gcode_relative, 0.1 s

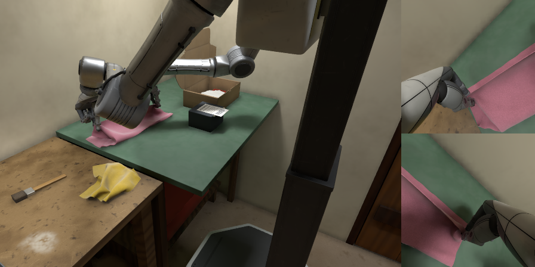R 593 -171 848, -34 -13 -93, 93 -17 -31, 0, tips 17 44 135, 18 58 136, 7 49 67, -11 46 60. L 638 143 856, -31 12 -94, -94 10 32, 0, tips 17 -44 135, 18 -55 136, 7 -49 68, -11 -47 60. Base. Camera -127 728 1350, 41 -76 -50, -87 -49 3

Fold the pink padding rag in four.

T1 G91 G1 X0.8 Y-0.4 Z-0.6 A0.9 B0.0 C0.1 S0.0
T2 G91 G1 X-1.6 Y0.3 Z4.2 A2.9 B-1.0 C-0.3 S0.0
